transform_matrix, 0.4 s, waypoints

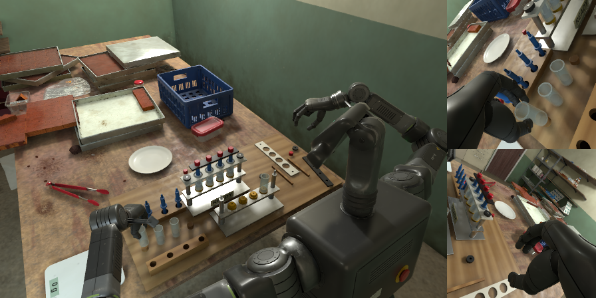R 501 -291 271, 23 25 -94, 63 70 34, 40, tips 14 20 124, 24 75 126, 6 75 125, -10 40 66, -21 39 59. L 484 395 116, 2 -2 -100, -83 56 -3, 24, tips 14 -27 124, 24 -66 125, 6 -67 125, -10 -40 62, -21 -39 56. Base. Camera -122 467 886, 66 -42 -62, -53 -85 1
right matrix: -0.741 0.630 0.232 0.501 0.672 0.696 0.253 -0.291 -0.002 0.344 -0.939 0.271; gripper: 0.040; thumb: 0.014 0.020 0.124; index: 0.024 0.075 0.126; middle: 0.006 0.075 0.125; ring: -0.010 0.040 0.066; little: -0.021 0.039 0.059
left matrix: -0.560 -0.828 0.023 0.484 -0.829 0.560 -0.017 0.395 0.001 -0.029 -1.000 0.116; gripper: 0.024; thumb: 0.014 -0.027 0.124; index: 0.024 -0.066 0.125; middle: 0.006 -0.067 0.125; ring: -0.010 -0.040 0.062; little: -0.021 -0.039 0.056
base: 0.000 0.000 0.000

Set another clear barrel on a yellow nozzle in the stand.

right matrix: -0.741 0.630 0.233 0.501 0.672 0.696 0.254 -0.291 -0.002 0.345 -0.939 0.271; thumb: 0.015 0.019 0.124; index: 0.024 0.074 0.126
left matrix: -0.564 -0.826 0.014 0.477 -0.826 0.563 -0.013 0.336 0.003 -0.019 -1.000 0.201; gripper: 0.010; thumb: 0.015 -0.030 0.124; index: 0.023 -0.063 0.124; middle: 0.006 -0.066 0.125; ring: -0.010 -0.041 0.058; little: -0.021 -0.040 0.054
base: 0.000 -0.001 -0.001
